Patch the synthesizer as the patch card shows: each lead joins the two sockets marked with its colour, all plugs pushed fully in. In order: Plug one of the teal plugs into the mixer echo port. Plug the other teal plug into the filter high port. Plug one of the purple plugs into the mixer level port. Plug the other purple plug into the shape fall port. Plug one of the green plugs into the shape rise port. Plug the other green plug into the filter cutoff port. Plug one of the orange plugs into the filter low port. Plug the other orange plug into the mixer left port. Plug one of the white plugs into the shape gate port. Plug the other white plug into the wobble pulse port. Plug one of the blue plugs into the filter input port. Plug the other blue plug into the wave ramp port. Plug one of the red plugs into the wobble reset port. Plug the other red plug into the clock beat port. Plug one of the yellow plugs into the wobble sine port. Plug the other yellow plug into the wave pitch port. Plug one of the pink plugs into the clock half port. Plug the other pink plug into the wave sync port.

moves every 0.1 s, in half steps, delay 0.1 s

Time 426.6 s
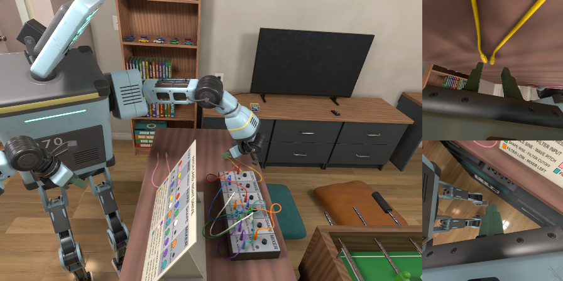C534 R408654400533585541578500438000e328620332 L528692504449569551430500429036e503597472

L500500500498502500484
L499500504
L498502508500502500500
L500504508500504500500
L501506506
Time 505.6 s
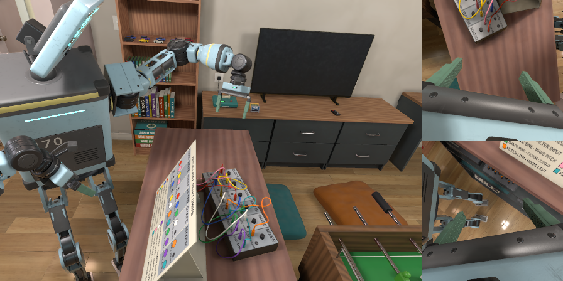C534 R408654400533585541578500438109e328620332 L528633495486593465407500536110e466585550

hold
hold
hold
hold
hold
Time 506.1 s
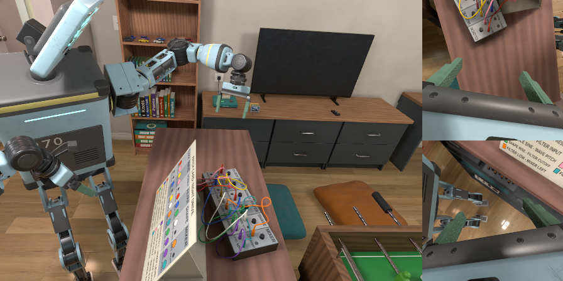C534 R408654400533585541578500438109e328620332 L528633495486593465407500536110e466585550

done
